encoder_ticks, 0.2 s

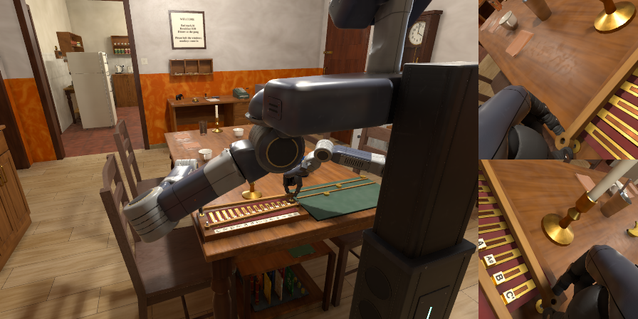R joints 49 43 -90 103 30 -64 21, 469 -72 830, 0 0 -100, 86 51 0, 7, tips 16 30 124, 16 61 125, 6 45 63, -10 42 56, -22 41 51. L joints 79 63 -100 94 64 -46 -2, 493 309 828, 0 0 -100, -94 35 0, 6, tips 15 -32 124, 15 -62 125, 7 -45 63, -10 -43 56, -22 -42 51. Torso joints 575. Base. Camera -413 464 1375, 88 -30 -36, -33 -94 -1
2606,2533,1020,3219,2393,1317,2289,7,16,30,124,16,61,125,6,45,63,-10,42,56,-22,41,51,2943,2764,915,3115,2772,1523,2023,6,15,-32,124,15,-62,125,7,-45,63,-10,-43,56,-22,-42,51,575,0,0,2048

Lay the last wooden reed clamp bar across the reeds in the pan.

2606,2533,1020,3220,2394,1316,2289,0,15,47,118,18,44,120,6,45,63,-10,43,56,-22,42,51,2943,2764,915,3115,2772,1523,2024,0,19,-49,118,18,-44,119,7,-45,63,-10,-44,55,-21,-41,51,575,0,0,2048
